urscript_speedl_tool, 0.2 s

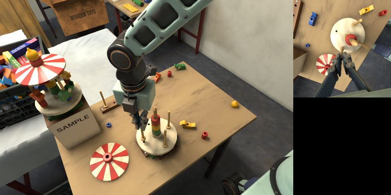R -54 494 325, 0 100 1, 95 0 -30, 6. Base. Camera 656, -5 75 66, 100 7 0

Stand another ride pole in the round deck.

speedl(in_tool([-0.001, 0.001, 0.055, 0.00, 0.00, 0.00]), a=5)
rq_move(255)
set_base([0.000, 0.000, 0.00])
